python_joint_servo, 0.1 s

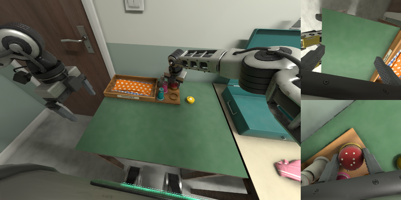R joints 89 2 -115 48 -91 64 72, 616 -63 818, 27 -11 -96, -37 -93 0, 51. L joints 82 84 -74 134 -81 92 -39, 301 287 950, 0 -10 -99, 100 1 0, 110. Torso joints 370. Base. Head 9 50. Camera 116 12 1238, 64 10 -76, 15 -99 0
right.servo_j([1.550, 0.035, -2.014, 0.844, -1.584, 1.122, 1.259])
right.gripper.move(0.051)
left.servo_j([1.435, 1.460, -1.285, 2.335, -1.413, 1.607, -0.677])
left.gripper.move(0.110)
torso.move(0.370)
base.move(0.000, 0.000, 0.000)
head.move(0.151, 0.870)

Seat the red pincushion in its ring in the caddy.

right.gripper.move(0.063)
